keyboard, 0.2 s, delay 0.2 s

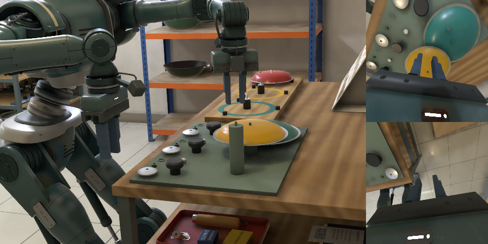R -166 347 1036, 0 100 -1, -36 -1 -93, 29. L 113 330 1338, -1 100 1, 99 1 11, 24. Base. Camera 461, -2 28 96, 100 6 0

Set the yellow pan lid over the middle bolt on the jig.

L> a5 f4 s22 q1
